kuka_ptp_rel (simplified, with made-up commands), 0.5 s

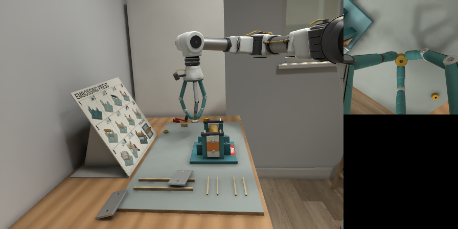R joints 87 81 -76 103 -91 95 -72, 458 -420 98, 0 0 -100, 8 -100 0, 15, tips 0 -13 199, 12 7 199, -14 8 199. Torso joints 278. Base. Camera 556 721 379, -1 -97 -23, -100 2 -6

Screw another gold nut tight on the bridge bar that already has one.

PTP_REL {A1 1.57, A2 -0.38, A3 2.54, A4 7.80, A5 2.45, A6 3.45, A7 -32.10}
GRIP(0.8)
SET_thumb({thumb_x 0.0, thumb_y -1.9, thumb_z 0.1})
SET_index({index_x 2.1, index_y 1.8, index_z 1.1})
SET_middle({middle_x -1.1, middle_y 0.9, middle_z 0.5})
